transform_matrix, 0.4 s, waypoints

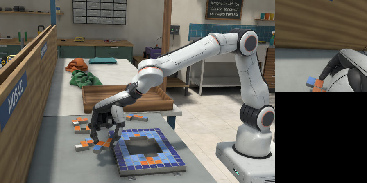R 749 157 94, 13 23 -96, 85 -53 -2, 27, tips 20 33 176, 21 99 177, 9 64 89, -15 61 79, -31 59 72. Base. Camera 818 1122 549, -18 -95 -27, -98 18 4
matrix: 0.511 0.851 0.126 0.749 0.818 -0.526 0.235 0.157 0.266 -0.017 -0.964 0.094; gripper: 0.027; thumb: 0.020 0.033 0.176; index: 0.021 0.099 0.177; middle: 0.009 0.064 0.089; ring: -0.015 0.061 0.079; little: -0.031 0.059 0.072
base: 0.000 0.000 0.000

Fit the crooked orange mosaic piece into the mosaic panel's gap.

matrix: 0.125 0.992 -0.008 0.715 0.964 -0.120 0.237 0.154 0.234 -0.037 -0.971 0.102; gripper: 0.012; thumb: 0.022 0.061 0.169; index: 0.025 0.071 0.170; middle: 0.009 0.064 0.090; ring: -0.015 0.062 0.079; little: -0.030 0.059 0.072
